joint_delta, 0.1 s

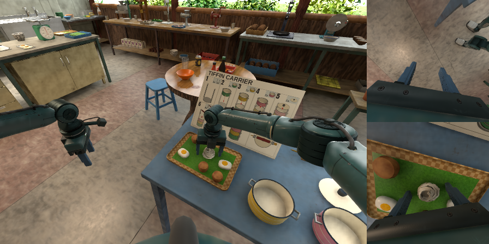R joints 74 16 -97 59 83 -72 50, 558 -111 836, 0 0 -100, -10 -100 0, 85. L joints 84 58 -101 86 88 -74 -44, 488 357 902, -1 0 -100, -96 -28 1, 58. Torso joints 447. Base. Head 0 40. Camera 114 0 1384, 77 0 -64, 0 -100 0

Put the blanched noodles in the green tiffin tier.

R496497499494498503498501 L500499500498501500499500 B500500500 E500500
